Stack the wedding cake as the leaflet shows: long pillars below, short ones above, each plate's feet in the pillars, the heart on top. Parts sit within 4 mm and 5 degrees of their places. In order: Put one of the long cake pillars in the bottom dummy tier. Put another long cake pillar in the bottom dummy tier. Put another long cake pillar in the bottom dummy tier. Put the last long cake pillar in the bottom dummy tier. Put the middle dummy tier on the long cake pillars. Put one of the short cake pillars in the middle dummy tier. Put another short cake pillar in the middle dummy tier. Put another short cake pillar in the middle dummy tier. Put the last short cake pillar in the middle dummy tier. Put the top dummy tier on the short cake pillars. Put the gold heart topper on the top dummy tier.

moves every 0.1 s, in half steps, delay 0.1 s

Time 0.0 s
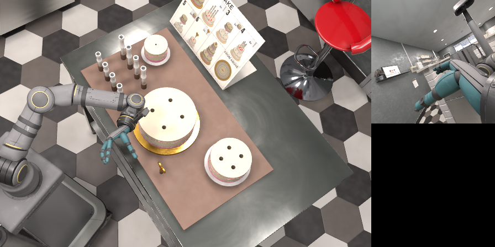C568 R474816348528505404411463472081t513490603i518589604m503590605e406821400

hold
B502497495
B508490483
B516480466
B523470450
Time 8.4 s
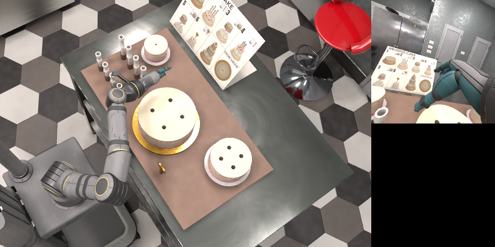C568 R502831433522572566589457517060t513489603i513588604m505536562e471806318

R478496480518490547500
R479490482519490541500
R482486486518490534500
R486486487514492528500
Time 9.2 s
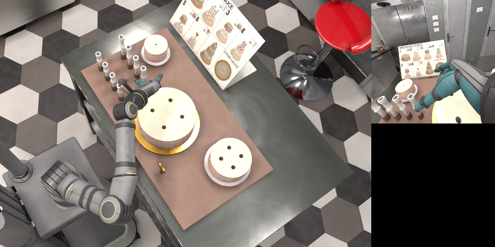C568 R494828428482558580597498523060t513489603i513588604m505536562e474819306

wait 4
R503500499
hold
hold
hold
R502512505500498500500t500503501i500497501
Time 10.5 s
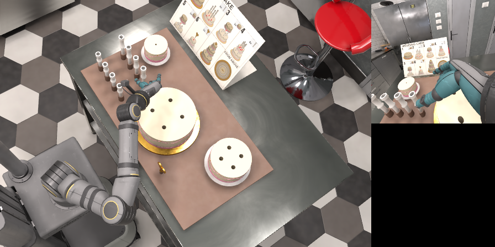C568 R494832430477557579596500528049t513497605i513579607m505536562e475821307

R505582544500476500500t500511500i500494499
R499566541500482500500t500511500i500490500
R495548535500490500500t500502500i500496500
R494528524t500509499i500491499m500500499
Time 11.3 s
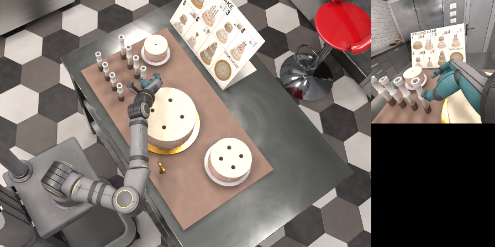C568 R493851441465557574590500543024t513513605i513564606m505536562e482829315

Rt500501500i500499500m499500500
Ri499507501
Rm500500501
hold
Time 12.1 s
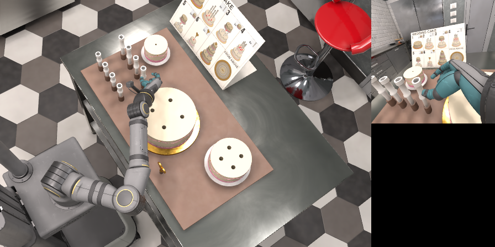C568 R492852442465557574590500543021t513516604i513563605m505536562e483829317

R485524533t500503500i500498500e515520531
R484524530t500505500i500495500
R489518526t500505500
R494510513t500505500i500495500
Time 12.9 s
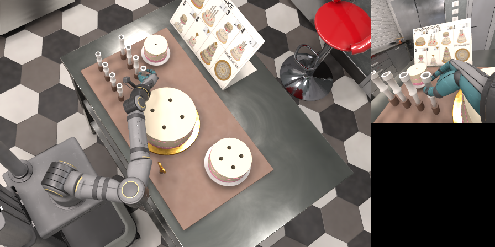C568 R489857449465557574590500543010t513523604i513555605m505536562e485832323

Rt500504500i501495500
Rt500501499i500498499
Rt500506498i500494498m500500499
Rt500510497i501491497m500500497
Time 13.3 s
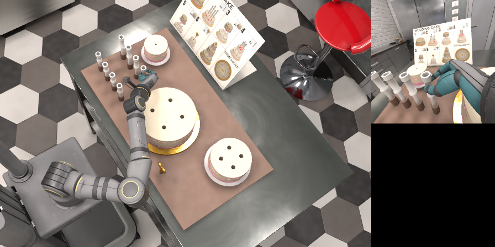C568 R489857449465557574590500543006t513525605i513552606m505536562e485832323

R501498498
R501482498m500500497
R500462500t501509497m500500497
R500436500
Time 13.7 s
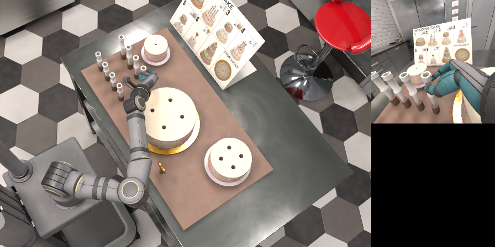C568 R489856449465557574590500543005t513526604i513551605m506536559e485832323

R502414496m500500497e488462501
R511402490
R523402477
R540410459i501491497m500500498
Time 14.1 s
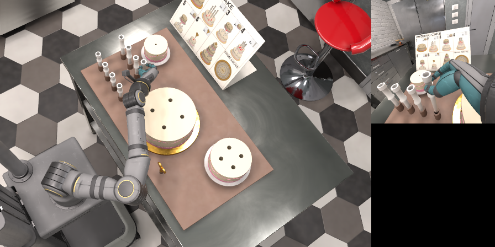C568 R490842448465557574590500543005t513527604i513551605m506537556e483825323

R557420440
R574434428502498501500
R581446420t501509498m500501498e499536462
R585462417
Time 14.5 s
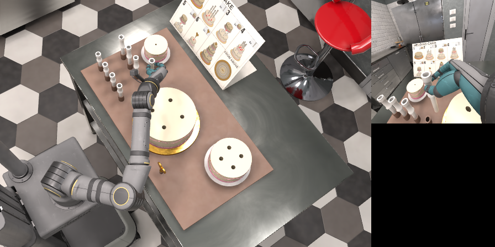C568 R499827439465557574590500543005t513526604i513551605m506537554e481824317

R579478419
R562508438
R541532461
R521540483
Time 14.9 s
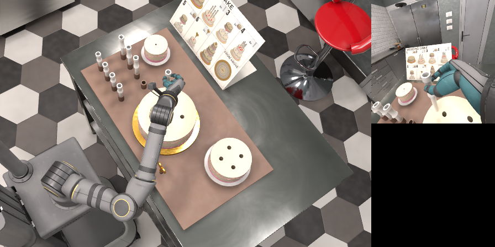C568 R514823424464557574590500543005t513526604i513551605m506538553e481833310

R508530492
R501520498
R500510500
hold
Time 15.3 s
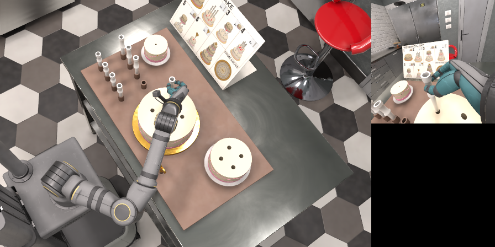C568 R516829422464557574590500543005t513526604i513551605m506538553e481835309

hold
hold
R503510499
R505520498
R505530498502500501500
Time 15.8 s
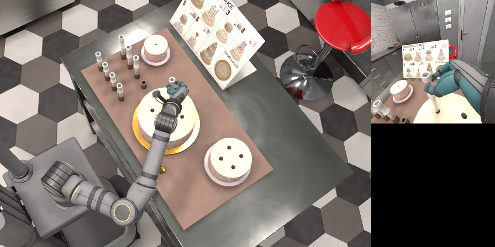C568 R516830422464557574590500543005t513526604i513551605m506538553e481835308

R503538499
R500550500
R500562500
R501574498
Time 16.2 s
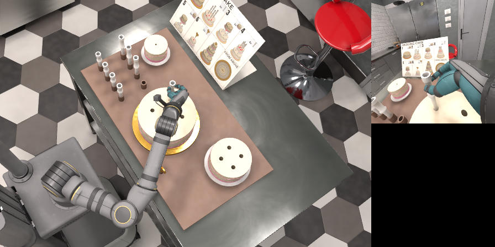C568 R517836422464556575590500543005t513526604i513551605m506538553e480839307

R503580499
R500570500
R500552500
R500528500
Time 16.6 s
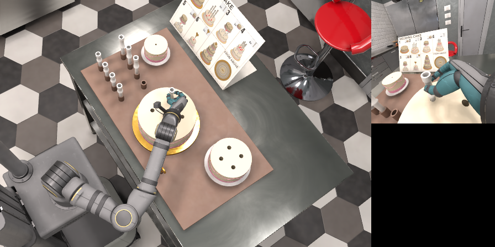C568 R517850422464556575590500543005t513526604i513551605m506538553e480845305

Rt502509497
hold
hold
Rt501507498i501494498
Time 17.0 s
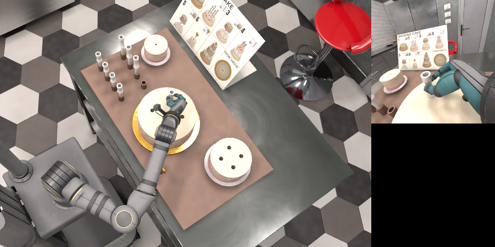C568 R517854422464556575590500543005t514526604i513551605m506538553e479846304

Rt500502500i500498500
Rt500499500i500501500
Rt500499500i500501500
Rt500498500i500502500
Rt500498500i500502500
Rt500495500i500505500m500500501
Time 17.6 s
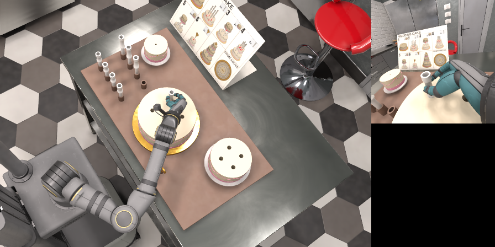C568 R517854422464556575590500543009t513524604i513554605m506538553e479846304

Ri500505500m500500502
Rm500499507
Rm500499507
R502498496m500499506
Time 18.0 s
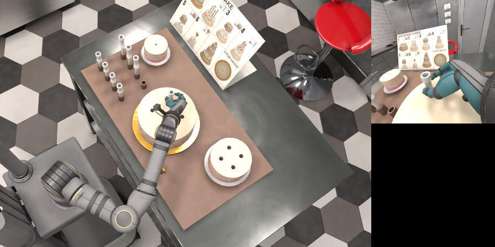C568 R517854422464556575590500543015t513520604i513559605m506537557e479846304

R506492487m500500504
R510478476t500498500i500502500
R512454468t500496500i500504500
R505432474
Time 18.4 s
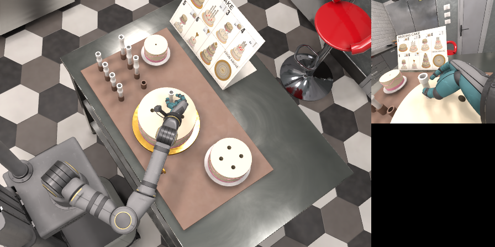C568 R518851419464556575590500543016t513519604i513560606m506536562e479846303

R479424504i500502500e503466508
R451430542
R431462572
R421500585
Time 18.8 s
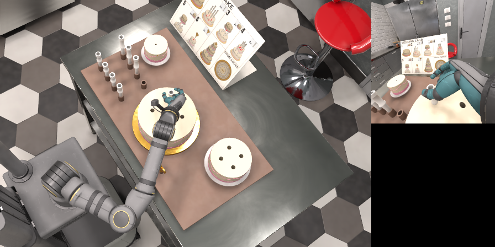C568 R511838423464556574590500543021t513516604i513563606m506537562e479838305

R419526589e516464544
R418536586e517470551
R421538585e518476558
R424538582e519482565
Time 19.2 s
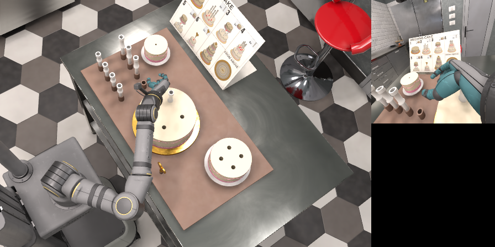C568 R498843438464556574590500543021t513516604i513563606m506537562e482832312

R435536572e518494563
R453532558500502500500e516504553
R471524540
R485514524
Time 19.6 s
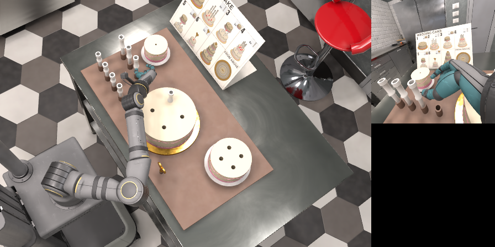C568 R486850451464556575590500543021t513516604i513563606m506537562e485831325

R494508513
R498504505
hold
hold
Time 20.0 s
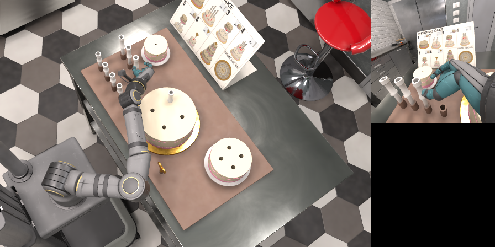C568 R485851453464556575590500543021t513516604i513563606m506537562e486831327

hold
R496506509
R492514518
R487522529
R485524533t500503500i500497500
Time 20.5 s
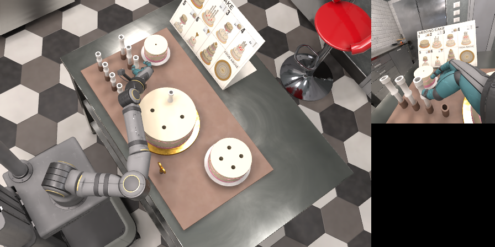C568 R484853455464556575590500543021t513516604i513563606m506537562e486832329

R484524532t500505500i500494500
R487518525t500505500
R494510515t500504500i500494500
Rt500504500i500494500
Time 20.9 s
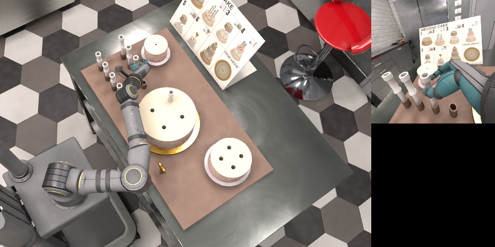C568 R481857460464556575590500543014t513520604i513557606m506537562e487833335

Rt499504500i500494500
Rt499504500i500494500
Rt500504500i501494500
Rt501500500i500497499
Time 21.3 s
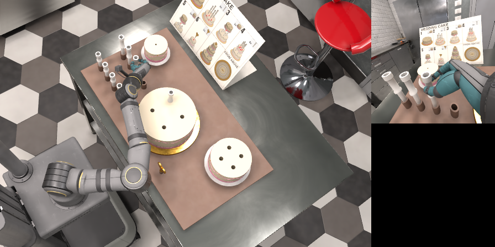C568 R481857461464556575590500543007t512524605i513551606m506537562e487834336

Rt501504499i501494498
Rt501509497i502491496m500500497
Rt500511497
Rt500511497i501491497
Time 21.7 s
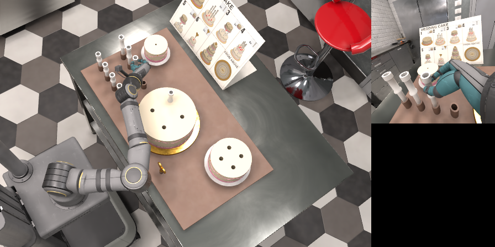C568 R481857461464556575590500543006t513524604i514549605m506537561e487834336

Rm500500497
hold
R501498498m500500497
hold
Rt501510498m500500497
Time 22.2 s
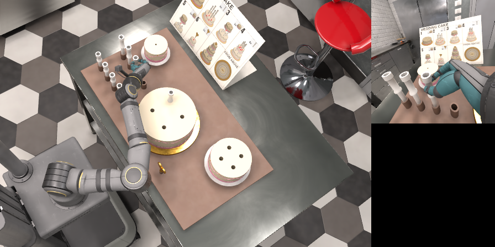C568 R481857461464556575590500543006t512525604i513550605m506537556e487834336

hold
hold
Rm500501498
R500490500e501502498
R500476500e499496502
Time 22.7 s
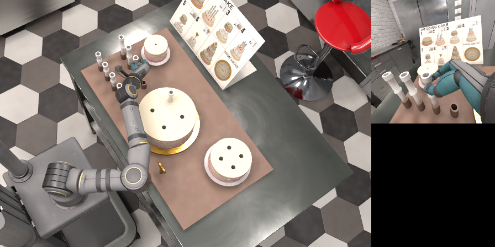C568 R481857461464556575590500543006t512525605i513550605m506537554e487834335

R500452500
R501428498
R501410494
R501402487e488460493
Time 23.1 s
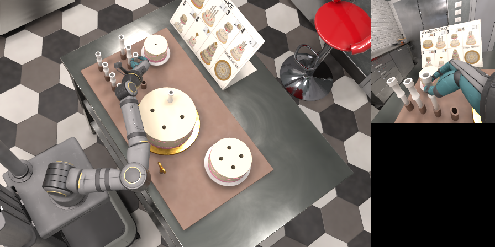C568 R481850461464556575590500543006t512525605i513550605m506538553e486830336

R502410466
R508428433
R517450407
R530466393e486518402
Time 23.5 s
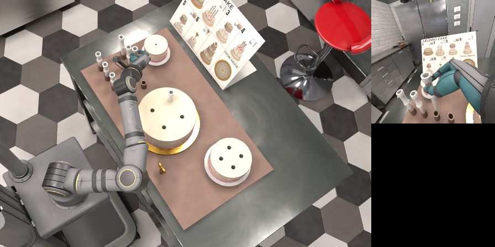C568 R482833455465556575590500543006t512525605i513550605m506538553e484824331

R545474393e485532406
R563476397e484542417
R573476403
R579476406
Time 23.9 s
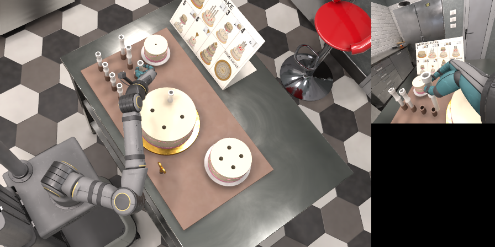C568 R489827436465556575591500543006t512525605i513550605m506538553e481828314

R578476408
R580476408
R584476415
R592476425
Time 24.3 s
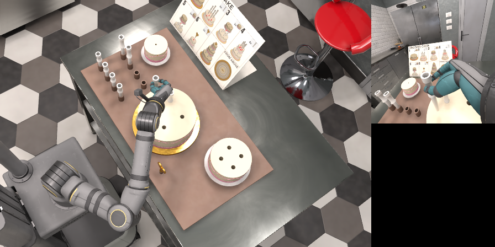C568 R505822417465556575590500543006t512525605i513550605m506538553e478836303

R598486441
R603500456
R585522472500500500500
R555542485
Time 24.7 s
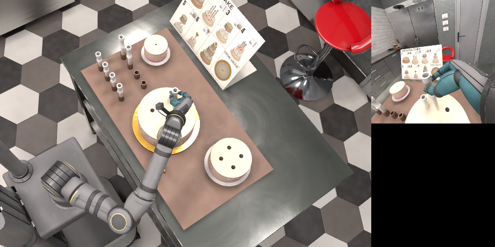C568 R521820407464556575590500543006t512525605i513550605m506538553e479839304

R524546495t502510497
R507538499
R502522501
R500512500
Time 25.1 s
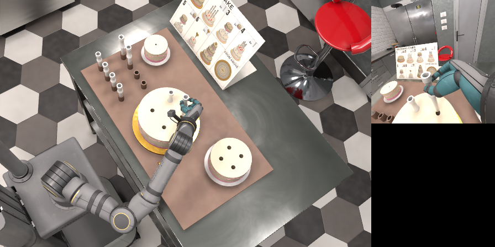C568 R528828405464556575590500543006t513525604i513550605m506538553e479843304

R500506500
hold
hold
hold
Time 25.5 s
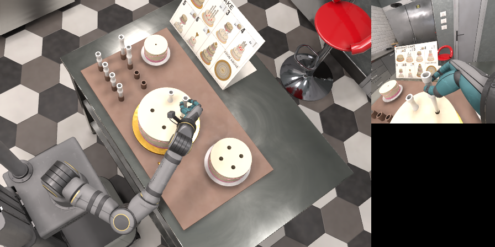C568 R528829405465556575590500543006t513525604i513550605m506538553e479844304

hold
hold
R499500502
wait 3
R500510500
R500520500502500501500
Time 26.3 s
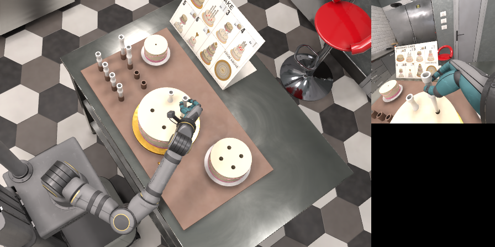C568 R528830405465556575590500543006t513525604i513550605m506538553e479844304

R503530499
R503538499
R502550501
R500564500
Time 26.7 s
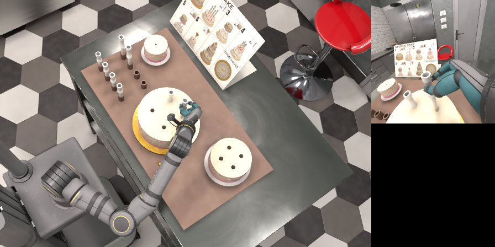C568 R528836405464555575590500543006t513525604i513550605m506538553e479847303

R500574500e492546494
R500578500
R502566501
R503550499e491518491
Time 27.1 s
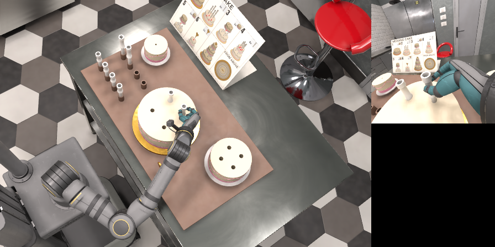C568 R528849405464555575590500543006t513525604i513550605m506538553e477855301

R500526500e494504493
R500512500e496498494
hold
hold
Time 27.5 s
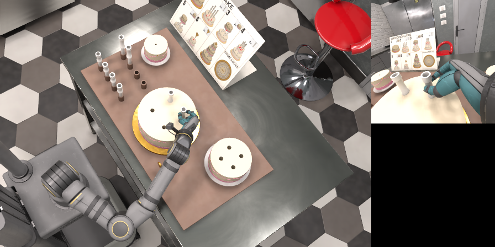C568 R528854405464555575590500543006t513525604i513550605m506538553e475858300

hold
Rt500507498i501493498
Rt500502499i500498499
Rt500499500i500501500
Rt500499500i500501500
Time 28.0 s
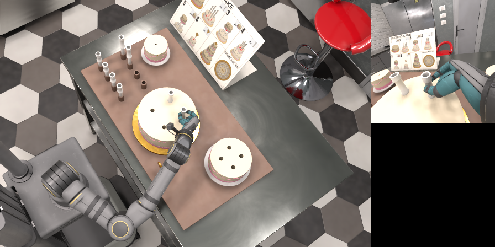C568 R528854405464555575590500543007t513525604i513550606m506538553e475857300

Rt501498500i500502500
Rt501498500i500502500
Rt500495500i499507500m500500501
Ri500507500m500500503
Rt500498500i500505500m500498506
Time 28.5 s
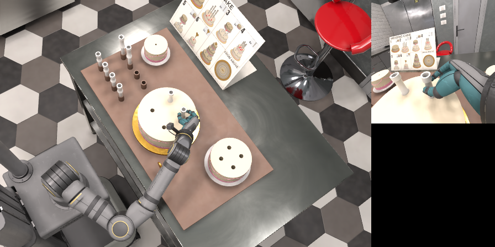C568 R528854405464555575590500543014t513521604i513556606m506538553e476857300

Rm499500505
R501498498m499500505
R506490487m500500504
R510478476t500498500i500502500m500500502
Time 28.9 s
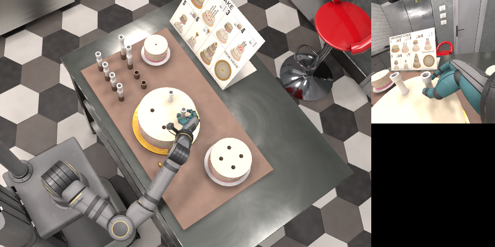C568 R528854405464555575590500543016t513519604i513559606m505537559e475857300

R511452470t500497500i500503500m500500502
R503430477
R482412507
R460410541
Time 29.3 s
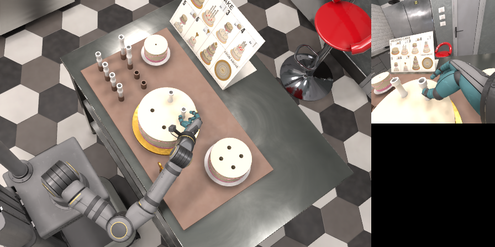C568 R530846400464555575590500543019t513517604i513562606m505537562e475854299

R441422570
R430444585
R424478593
R423508595
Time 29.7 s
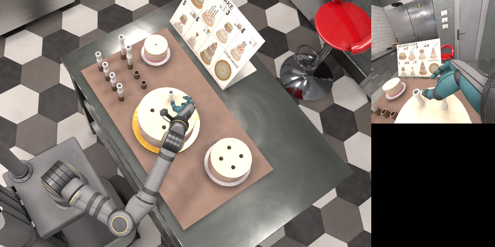C568 R519831413464556575590500543020t513517604i513562606m505537562e479841304

R422528597e516476533
R423534595e517476540
R421536594e518476547
R422536592e519474556
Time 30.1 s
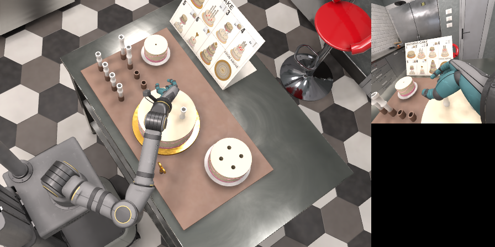C568 R504836430464555575590500543020t513517604i513562606m505537562e482836311

R423536595e520476564
R423538595e521482577
R424538593e519492585
R426536590e516500588
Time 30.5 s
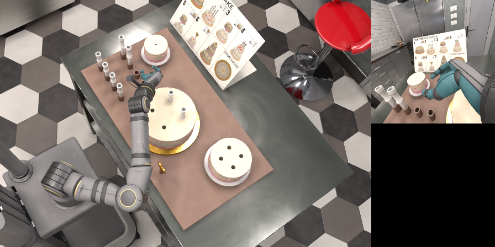C568 R491842446464556575590500543020t513517604i513562606m505537562e485833321

R439534578e511504579
R454530565e507508569
R472522543
R484516526
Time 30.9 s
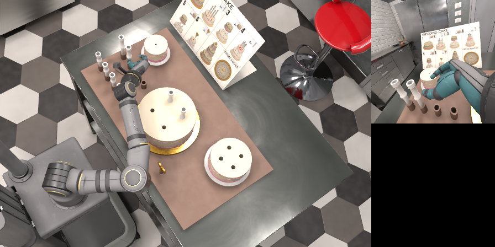C568 R479849462464556575590500543020t513517604i513562606m505537562e487833338

R494508513
R498504505
R499500502
R500500500
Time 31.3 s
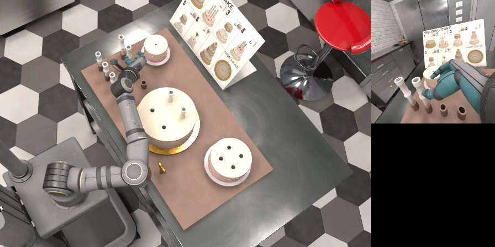C568 R477851464464556575590500543020t513517604i513562606m505537562e487834340

hold
hold
R496504509
R492512518
R487520529
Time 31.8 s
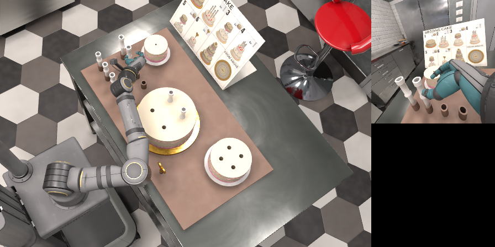C568 R477852465464555575590500543020t513517604i513562606m505537562e487834340

R485524533t500503500i500496500
R486522531t500506500i500494500
R490518524i500494500
R494510513t500505500i500494500
